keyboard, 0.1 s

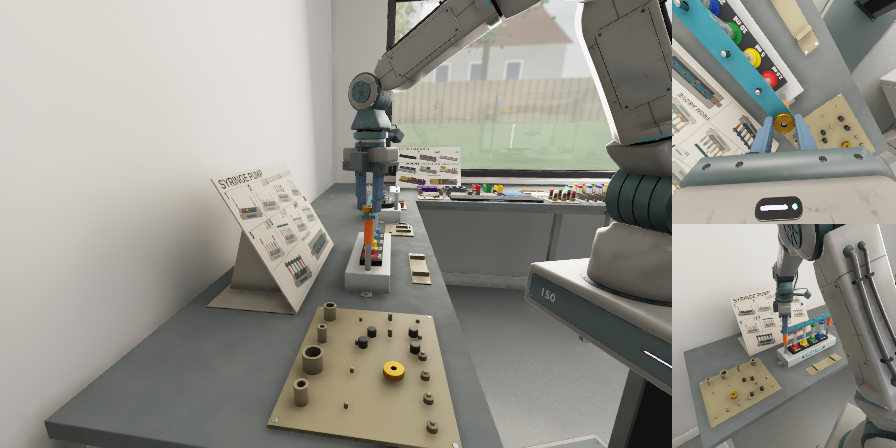R 70 143 673, 0 100 -1, 74 -1 -68, 29. Camera 338, 0 26 96, 100 1 0

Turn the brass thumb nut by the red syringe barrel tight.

> e12 x29
